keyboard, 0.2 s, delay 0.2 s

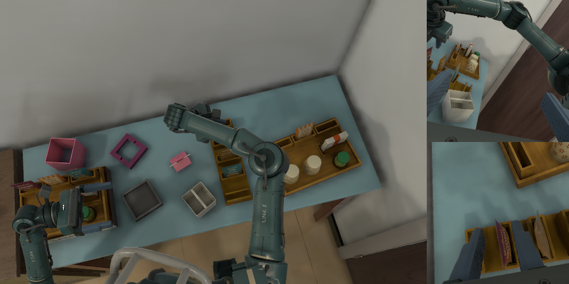R -48 1093 464, 60 79 14, 23 0 -97, 33. L -351 948 192, 98 7 19, 20 -32 -93, 110. Base. Camera 1236, -7 93 36, 100 7 0

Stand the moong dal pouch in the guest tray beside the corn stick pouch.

R> a1 f10 w1 e1 x3
